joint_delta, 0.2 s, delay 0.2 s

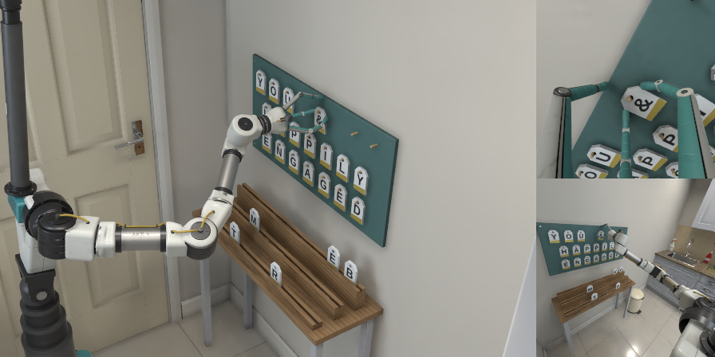R joints 89 28 -60 82 10 -51 -123, 942 -167 578, 100 4 -1, -1 0 -100, 62, tips 0 -38 200, 32 19 199, -32 19 199. Torso joints 258. Base. Camera -220 -1792 1536, 44 73 -52, 86 -51 1

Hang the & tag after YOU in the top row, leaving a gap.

R500499500499499501500506t500492500i498504499m501504499 B500500500
